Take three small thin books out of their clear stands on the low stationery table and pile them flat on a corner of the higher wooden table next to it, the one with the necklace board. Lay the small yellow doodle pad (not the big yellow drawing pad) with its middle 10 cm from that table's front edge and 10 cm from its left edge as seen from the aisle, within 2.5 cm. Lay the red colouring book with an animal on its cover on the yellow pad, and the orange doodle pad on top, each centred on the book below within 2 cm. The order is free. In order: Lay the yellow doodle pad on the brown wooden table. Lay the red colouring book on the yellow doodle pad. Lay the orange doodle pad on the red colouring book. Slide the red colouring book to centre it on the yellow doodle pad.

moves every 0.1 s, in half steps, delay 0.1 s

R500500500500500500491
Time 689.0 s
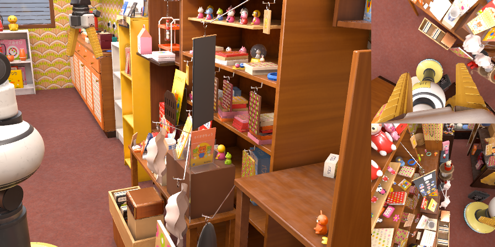C518 R401559635500600500592500461111e327464559

R519508501500498500500
R548520502500494500479
R574530506500490503500
R587536505500488503468
R594540506500486500500
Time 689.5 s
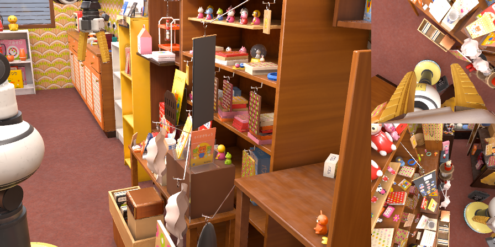C518 R412563635498600500594502466084e333463566

R601542506500486500486
R604544505500486500500
R607544505500486500485
R604544505500486500500
R604544505500486500486
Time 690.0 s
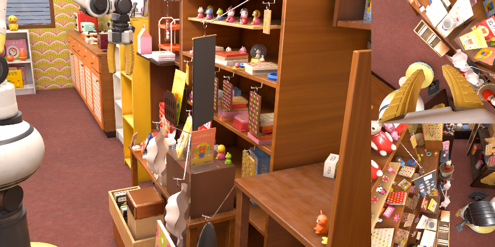C518 R438575636496600501598504478049e355465581

R606546506500486500500
R606546506500486500493
R604546505500486500500
R603546507500486500500
R601548506500486500500
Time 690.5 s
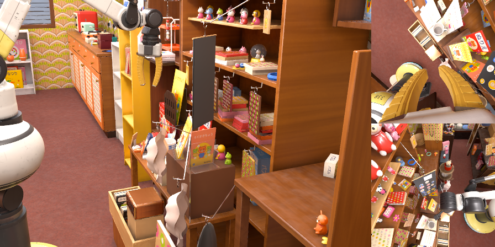C518 R466587638494600500599506491031e379476592

R603550507500486500500
R599552506500486500500
R593554507501486498500
R589560507501488498500
R580562505501490498500
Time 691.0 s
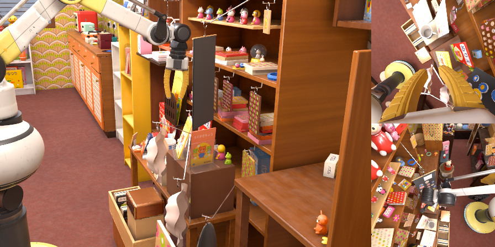C518 R491601639492600499600508504031e401495598

R563562505501490498500
R544560504501492498500
R528546502
R514524500
R504508501
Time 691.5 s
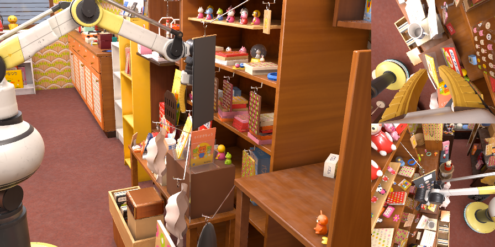C518 R504616640492600499599508510031e414513601

R500502500500500500500
hold
hold
R497502500
R490520503499498502500
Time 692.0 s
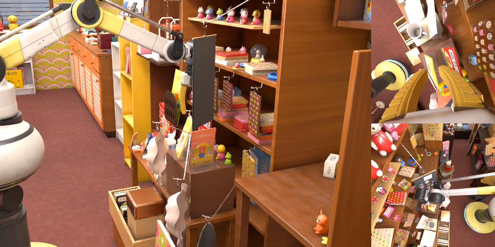C518 R504616640492600499599508510031e414515601

R482540504499496502500
R483550503499496502500
R487548501502498501495
R482534497
R471518496500500500491
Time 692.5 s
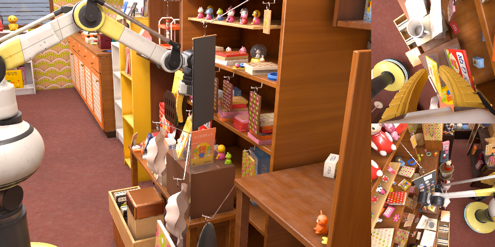C518 R501626640491600499599509512031e415517602

R460504494
R459496495
R475496497499500502500
R490498500
hold
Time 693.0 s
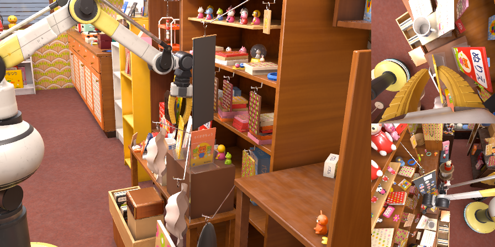C518 R493627639491600499599509512022e412511602

R500500500500500500478
hold
hold
hold
hold
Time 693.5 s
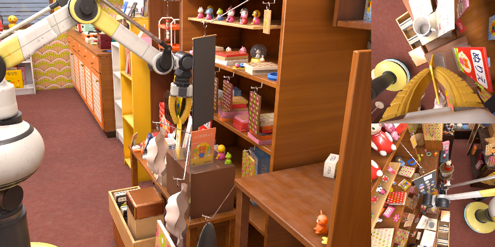C518 R493627639491600499599509512003e412511602

hold
R500498500
R500486500
R501468498
R503454500
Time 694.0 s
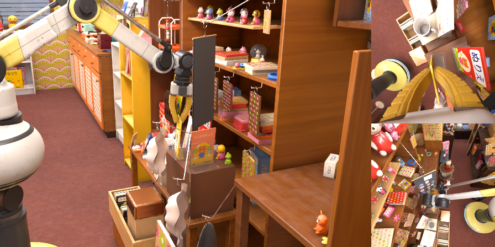C518 R493625639491600499599509512002e411511602

R503446500
R502446501
R502448501
R502466501
hold
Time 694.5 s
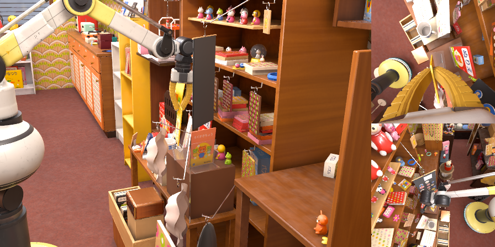C518 R494612639491600499599509512002e408504600

hold
hold
R499466487500500497500
R497434473499498494500
R491416454500496490500
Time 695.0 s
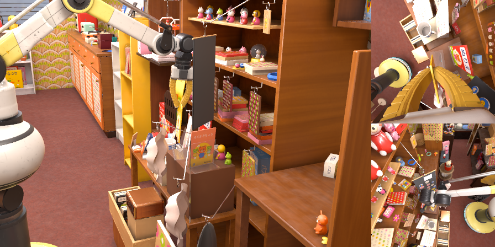C518 R494607638492600499599508512002e407502600

R492418443499496487500
R488420430498496486500
R486426424496496485500
R486436416496496482500
R486444409498496482500
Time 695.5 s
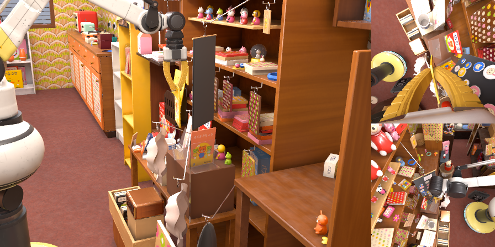C518 R491586621505600497599496516002e393484590

R489460401497496483500
R493474397499496484500
R501488395500498486500
R511498395500498486500
R530506399500498486500
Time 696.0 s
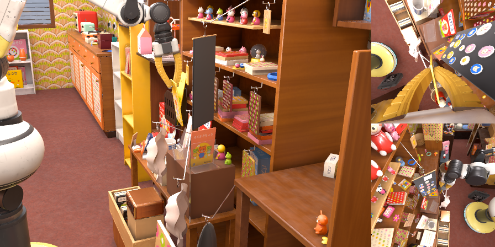C518 R489579592521598498596480519002e377472576

R547512403502500484500
R563518412502500484500
R572520419504498483500
R579522426504498483500
R581524430504500483500
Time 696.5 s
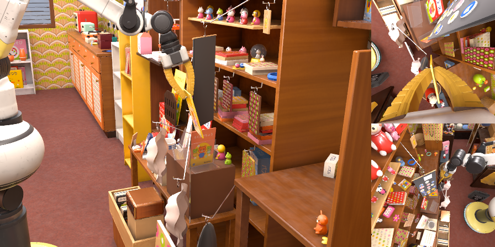C518 R503582571532595502593468520002e383475570

R585526435504500483500
R587526439504500483500
R589528441506500482500
R589530441506500482500
R589530443504500483500
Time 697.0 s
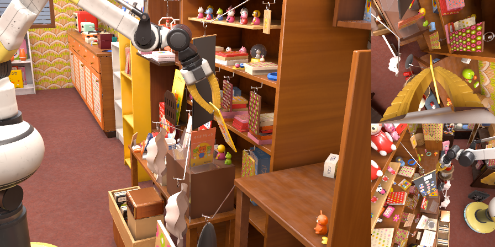C518 R525590554545589506587455518002e397485562

R591532444504500483500
R589534448504500483500
R589538448504500483500
R588542452506500485500
R583546456505500486500
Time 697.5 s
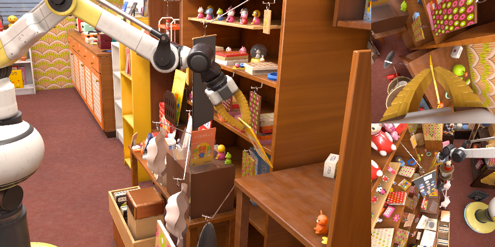C518 R548599539556582510581443517002e412502554

R572548465504500488500
R562554475503500490500
R550560484501500491500
R536560494
R512556501
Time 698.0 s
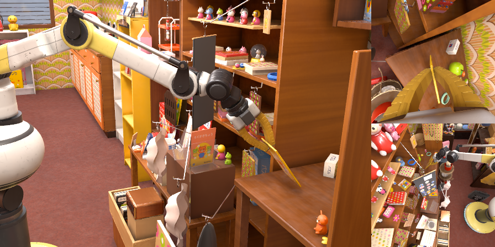C518 R565613531562577513576437515002e423526548

R492552501501500498500
R475552497
R469554495
R473558496
R478558497
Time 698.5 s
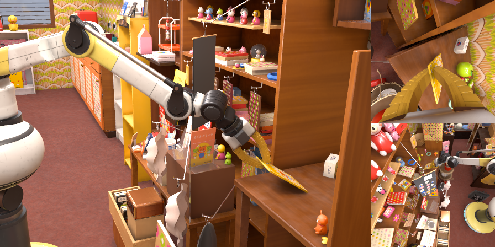C518 R561627530564576513574435515003e424532547

R487554498
R493548500499500504539
R497530500
hold
hold
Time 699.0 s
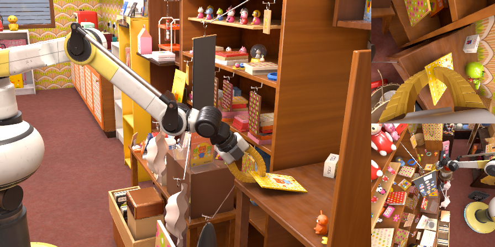C518 R558637530565575513574434515005e425537546

hold
hold
R497506498
R488506496
R477506494
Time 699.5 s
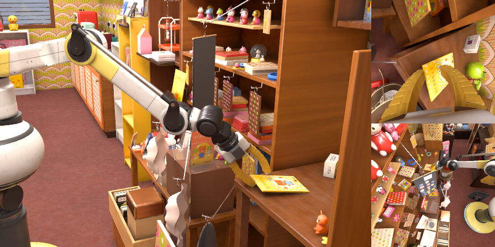C518 R558637530563576513575435515042e425537546

R469504492
R469500492
R476498493
hold
R495500497
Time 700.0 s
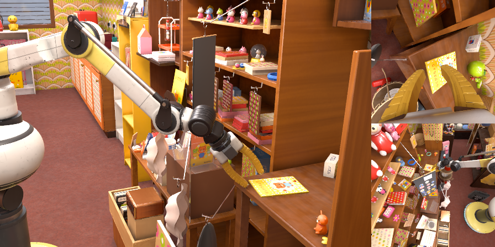C518 R552637529563576513575436515045e424531545

hold
hold
hold
R480482498
R458462497499500502497
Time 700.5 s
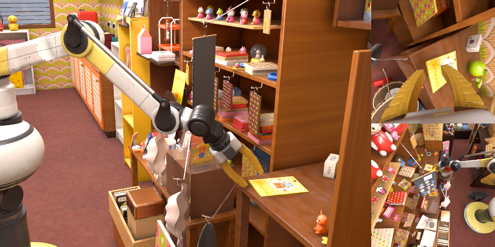C518 R552636529563577513575436515046e424531545

R441448507
R438450522499498504500
R432452537500498507500
R425454550499498509497
R421456559499498509500
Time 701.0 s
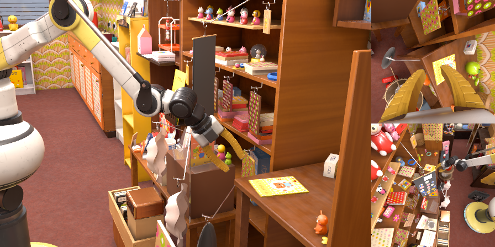C518 R536624534561578512577438516041e416512547

R423458563499498509500
R424460569499498509500
R426462573499498509496
R427464576499498509500
R428466577499498509500
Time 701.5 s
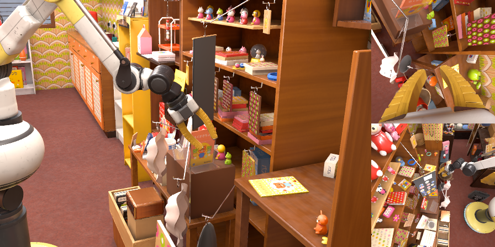C518 R516613551555582511580443518037e404493556

R429468579499498509500
R430470581500498510496
R435474581499498512500
R440476585497498510497
R445478591499498509500
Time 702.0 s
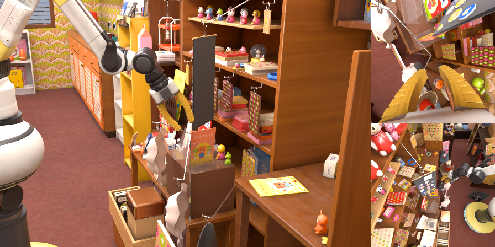C518 R498605572548587511585450520032e391480566

R451480593499498509500
R467484599499498512500
R482488605499498512500
R502494604499498512500
R516498605499496509500
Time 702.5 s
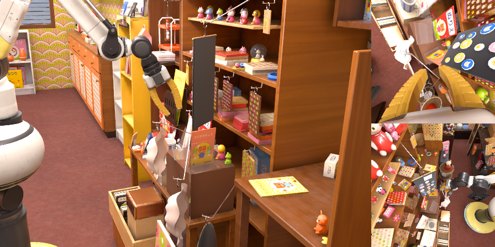C518 R489601597541591509588458522032e383475576

R531502605499496509500
R539504601499498509500
R545508598499498509500
R548512595500498507500
R552518593500498507500
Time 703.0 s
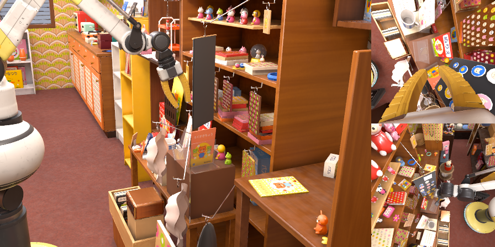C518 R499602627532595507591468524032e393485590

R553524584501498506500
R553530577501498506500
R549534566501498506500
R543538553
R535540540
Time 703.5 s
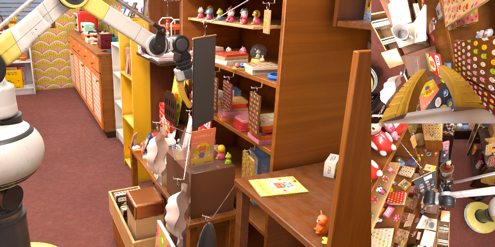C518 R511609644526596507593473526032e404498599

R521530522500500500500
R510514510
hold
hold
hold
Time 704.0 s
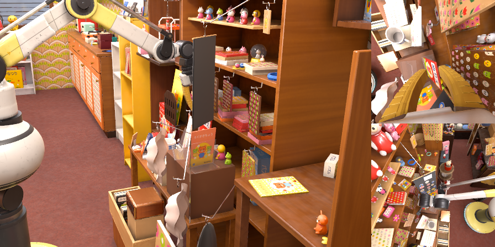C518 R515614649526596507593474526032e409507603

hold
R507524500500496500500
R513548499500494500497
R512560501
R500548500500498500494
R482530494500500500500
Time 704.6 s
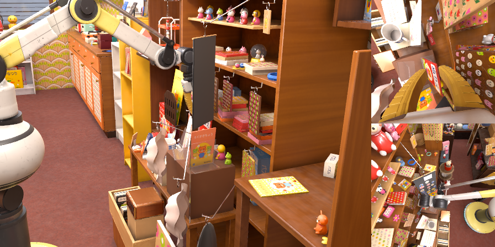C518 R517623649526596508592473528031e412513604

R468516490500500500490
R458506487
R458504487
R474504491
hold
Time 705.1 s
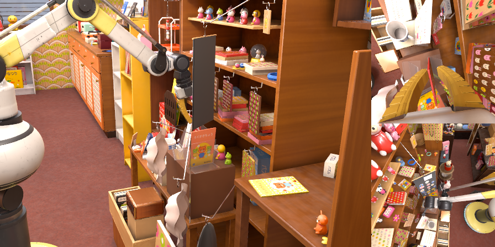C518 R509627646526596508592473529022e410508603

hold
R500500500499500502478
R500498500
hold
hold
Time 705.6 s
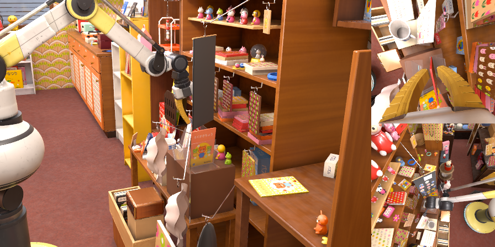C518 R508627646525596507592473529022e409508603

hold
hold
R498500499
R490494497
R482482494
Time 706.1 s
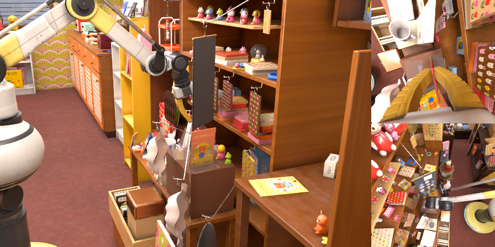C518 R508627646525596507592474529002e409508603

R482462494
R486448495
R490440497
R491442499
R496464499
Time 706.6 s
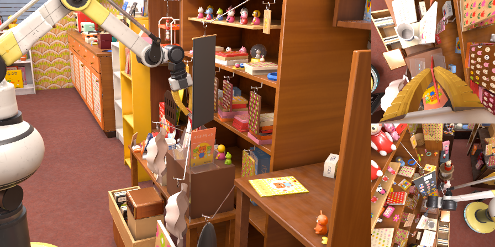C518 R504616645525596507592474529002e404499601

R498486499
hold
hold
R490470490501502498500
R479438478502502497500
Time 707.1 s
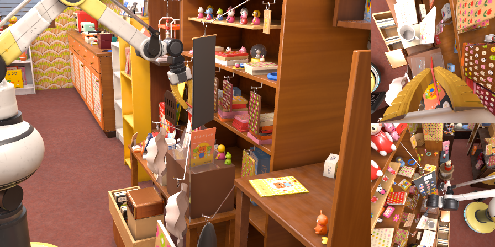C518 R503612645525596507592474529002e402497600

R463420462503502495500
R456424452505502496500
R448430441504502498500
R441436434502502497500
R442446427502504494500
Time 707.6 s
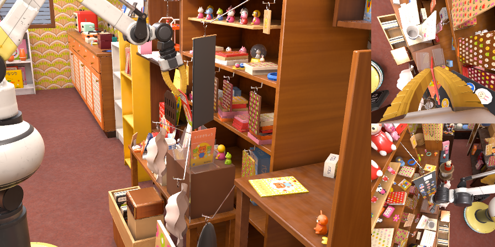C518 R494594634528595510592470526002e388481591

R443452418502504494500
R452458409502502494500
R465466404501502496500
R484478398500502493500
R500486392499502492500
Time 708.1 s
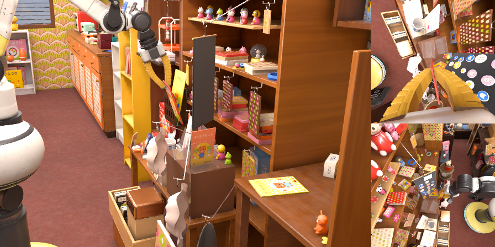C518 R480582613534593512590464523002e368469578

R515496393497504490500
R525502393497504490500
R537508399498502489500
R551514401498502489500
R562518409500502490500
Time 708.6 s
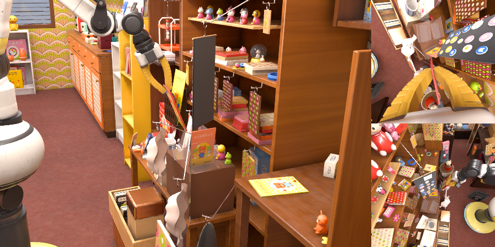C518 R484581585542590511587457522002e366467571

R568518418500504490500
R577520422501504488500
R581522428501502488500
R586524434500502490500
R587524439501502491500
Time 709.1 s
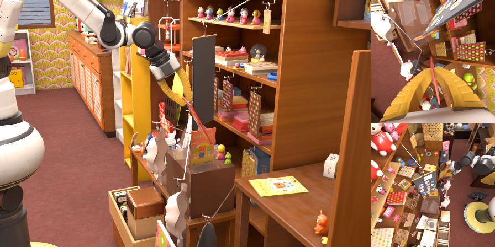C518 R503586563550586511584449519002e380473565

R591524442501502491500
R595524442501502491500
R596526448501502491500
R595526452501504491500
R598528455501504491500
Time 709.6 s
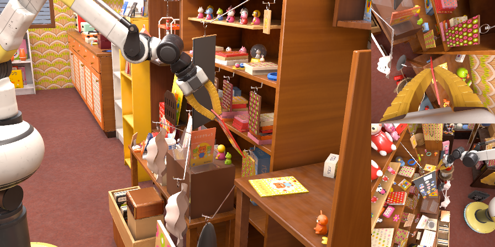C518 R526592547555582512581443518002e398486557

R598530459501502491500
R596532465501502491500
R594536468501502491500
R585540474500502493500
R574546479500502493500
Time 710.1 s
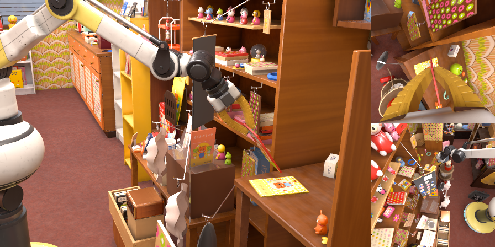C518 R551601536560579512577439515002e414507551

R561554487
R543556494
R520554499
R499552502
R480552501
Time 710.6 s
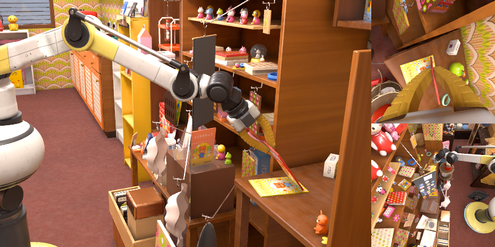C518 R565614533563577512576436514002e423528549

R471554496500500500500
R472558495
R476558495
R485556497
R493548500499500504540
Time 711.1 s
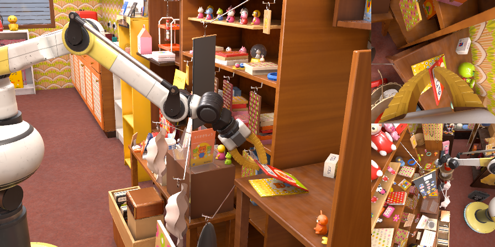C518 R559628532564576512574434514004e424530547

R497530500
hold
hold
hold
hold
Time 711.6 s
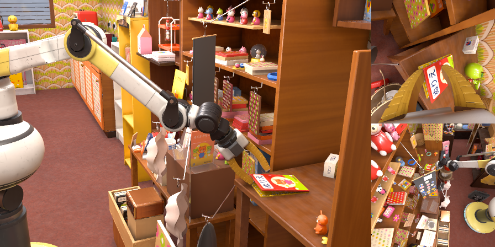C518 R558635532563576512575436514046e425534547

hold
R490500497
R479500495
R473498496
R473494496
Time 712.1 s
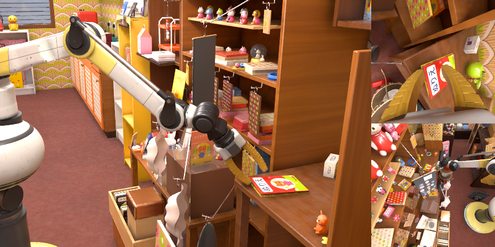C518 R555635531563577512575436514046e424532547

R482494497
R491494496
hold
hold
R500500500
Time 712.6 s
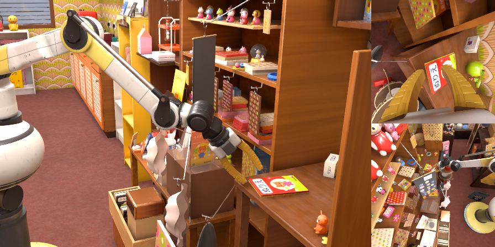C518 R552634531563577512575436514046e423528546

hold
R497498500500500500497
R480480498502502501500
R462460498504506505493
R454450509507512510500
R457452526512518518490
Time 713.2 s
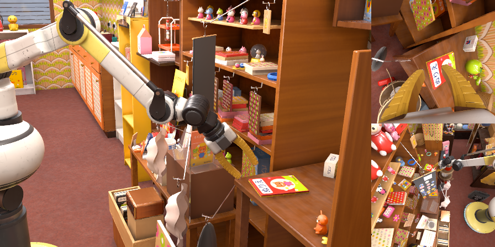C518 R546628530562578511577437511043e421522546

R462460539514522522500
R469466547515526523496
R476472551515526523500
R480476552517526524496
R482478553515526523500
